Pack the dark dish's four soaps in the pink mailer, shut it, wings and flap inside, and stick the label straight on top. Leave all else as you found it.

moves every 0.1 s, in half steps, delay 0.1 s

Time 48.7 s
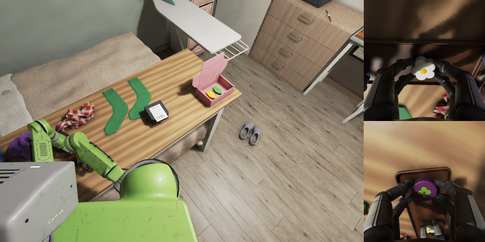C558 R388759342490599504447499415039t518473647i518528647m482528647r482472647e458703295 L352759360506599509412501547039t519527647i518472647m482472647r482528647e378698283

R501496498t500507497i500487495m500486495r500513495 L503494500t500487495i500520493m500520493r500480493
R501472498i500488496m500487496r500513496 L503472500t500487496i500519494m500519494r500481494
R503442500t500508498 L501444498
R506422499t500509498i500488497m500487497r500515496 L505422496500498500500
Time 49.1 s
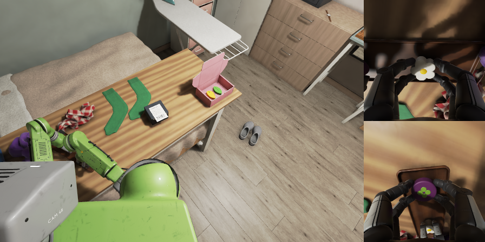C558 R388755342490599504448499415037t518473646i518526646m482527646r482472646e457702295 L352755360506599509412501547035t519525646i518474646m482474646r482526646e379697283

R514414500500504500500t500510497i500486496m500485496r500517495e499466504 L511412491500494500500e499486504
R537418506500514500500t500512496i500484495m500483494r500519494 L529416479499480502500
R563434515500522500500 L547430464499466502500
R584456520498528499500i500483495m500482495 L562452453498456499500
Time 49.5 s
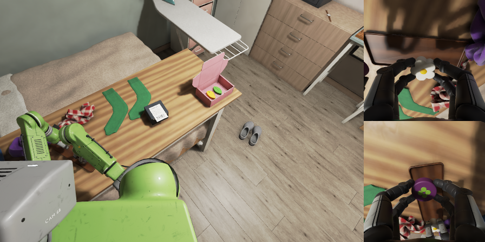C558 R393738343490599506442499419037t519474646i518526646m482526646r482473646e459697295 L356738357504599510407500538035t519525646i518474646m482474646r482526646e380695282

R596472523500534497500 L570466449498450499500
R600482524500538497500 L572476446497448500500
R599484525500538497500 L571480447498450499500
R599484525500536497500 L567482449498452499500
